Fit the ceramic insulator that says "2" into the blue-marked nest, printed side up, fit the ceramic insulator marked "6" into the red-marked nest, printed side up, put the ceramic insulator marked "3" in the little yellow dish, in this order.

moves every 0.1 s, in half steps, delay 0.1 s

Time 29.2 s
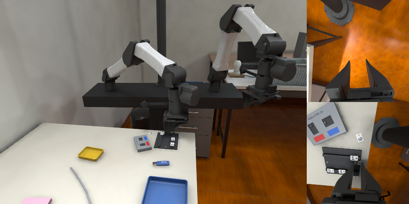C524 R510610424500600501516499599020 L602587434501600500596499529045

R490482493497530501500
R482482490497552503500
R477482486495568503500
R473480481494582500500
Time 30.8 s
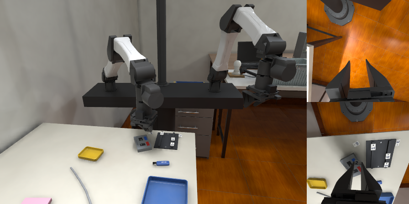C524 R491601415495600501593505463020 L602587434501600500596499529045

R466508489501596503500
R469512492501588503500
R475516494501580503500
R481518500501564503500
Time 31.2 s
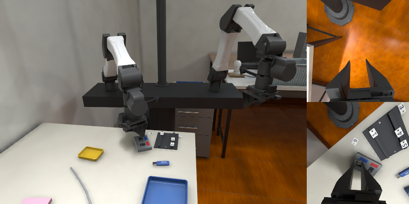C524 R485603412495600504559506420020 L602587434501600500596499529045

R488514505501548503500
R489514507503530503500
hold
hold
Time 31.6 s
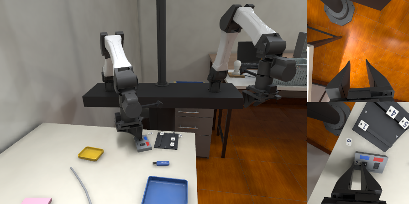C524 R484605412497600505531505405020 L602587434501600500596499529045

R494498492497502501500
R499488477492502499500
R499486470489504501500
R496490473
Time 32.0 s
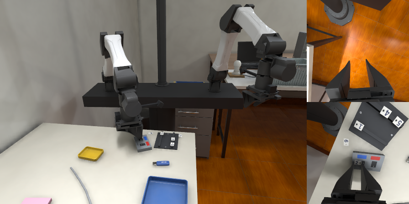C524 R484606413497600505530506405020 L602587434501600500596499529045

R494494479493502502500
hold
R499498491
hold
